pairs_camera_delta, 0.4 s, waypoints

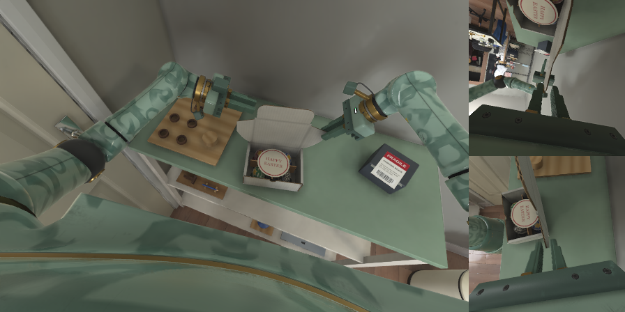R 276 -70 616, -50 35 79, 17 -86 49, 16. L 46 -138 567, 95 27 16, 16 -85 50, 16. Base. Head 15 60. Camera 664, 0 -50 -87

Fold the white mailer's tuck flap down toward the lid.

R: position x=-10 y=+7 z=+15 rotation rx=+0.1 ry=+0.0 rz=+0.1 | L: position x=+35 y=+8 z=+8 rotation rx=+0.0 ry=-0.1 rz=-0.1 | base forward=+0 left=+0 turn_left=+0.0
